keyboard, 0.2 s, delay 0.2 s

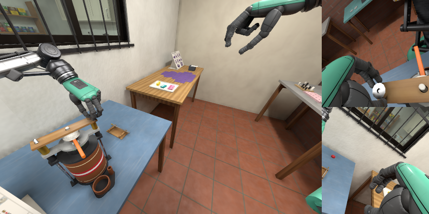R 236 21 383, -28 94 20, -75 -35 56, 30, tips 15 24 124, 24 69 126, 6 69 125, -10 40 66, -22 39 59. L -259 270 324, 0 100 0, -95 0 31, 28, tips 16 -23 125, 25 -66 125, 6 -65 125, -10 -43 56, -22 -42 51. Base. Head -19 27. Camera 568, 2 56 83, 100 -4 0

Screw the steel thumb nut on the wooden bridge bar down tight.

L> w1 q22 z11 thumb -1 -3 0 ring 0 0 3 little 0 2 1
